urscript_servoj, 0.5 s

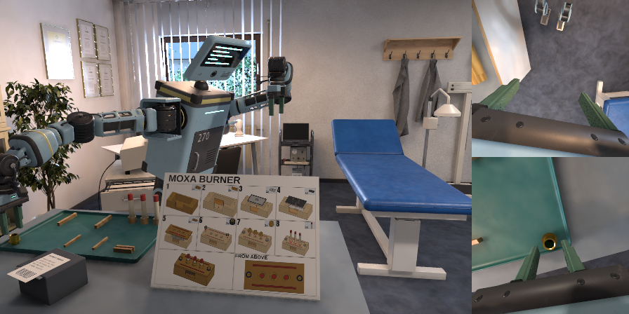R joints 105 123 -115 43 -70 73 -96, -117 -845 63, -1 0 -100, 23 -97 0, 41. L joints 121 18 -69 91 105 -114 79, 428 60 374, 0 0 -100, 0 100 0, 110. Torso joints 477. Base. Camera 1009 -1420 512, -46 86 -21, 88 47 -1
servoj([1.8351, 2.1458, -2.0010, 0.7528, -1.2296, 1.2769, -1.6786]) # right
rq_move(159) # right
servoj([2.1053, 0.3096, -1.1989, 1.5933, 1.8366, -1.9982, 1.3866]) # left
rq_move(0) # left
set_torso([0.477])
set_base([0.000, 0.000, 0.0000])

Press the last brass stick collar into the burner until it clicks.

servoj([1.9166, 2.1333, -2.0907, 0.7206, -1.2319, 1.2406, -1.6924]) # right
